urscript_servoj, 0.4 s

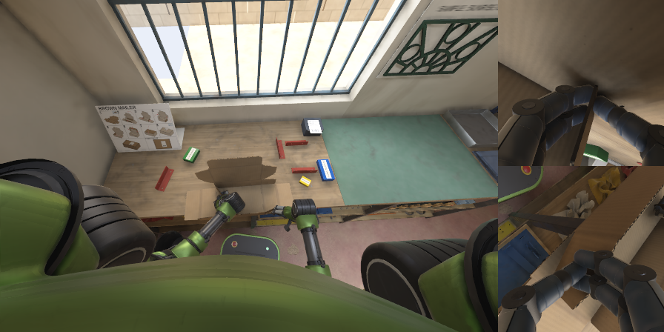R joints -10 -27 113 -1 -87 -64, 303 -105 73, 18 60 -78, 22 75 63, 0, tips 0 -3 144, 12 2 145, -12 -4 142. L joints -31 -18 94 -35 -94 -1, 375 191 23, 59 19 -79, -60 76 -26, 0, tips 0 19 142, 12 5 142, -12 3 144. Torso joints 761. Base. Camera 93 8 948, 47 6 -88, 12 -99 0
servoj([-0.1720, -0.4698, 1.9726, -0.0186, -1.5133, -1.1118]) # right
rq_move(255) # right
set_thumb([0.000, -0.003, 0.144]) # right
set_index([0.012, 0.002, 0.145]) # right
set_middle([-0.012, -0.004, 0.142]) # right
servoj([-0.5416, -0.3185, 1.6485, -0.6122, -1.6466, -0.0116]) # left
rq_move(255) # left
set_thumb([0.000, 0.019, 0.142]) # left
set_index([0.012, 0.005, 0.142]) # left
set_middle([-0.012, 0.003, 0.144]) # left
set_torso([0.761])
set_base([0.000, 0.000, 0.0000])

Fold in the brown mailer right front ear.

servoj([-0.4814, -0.3002, 1.9125, -0.1188, -1.6586, -1.2483]) # right
set_thumb([0.000, 0.011, 0.136]) # right
set_index([0.012, -0.008, 0.140]) # right
set_middle([-0.012, -0.009, 0.140]) # right
servoj([-0.5337, -0.3099, 1.6048, -0.6037, -1.6127, -0.0071]) # left
set_thumb([0.000, 0.009, 0.140]) # left
set_index([0.012, 0.011, 0.140]) # left
set_middle([-0.012, 0.013, 0.139]) # left
set_torso([0.760])
set_base([0.000, 0.000, -0.0006])
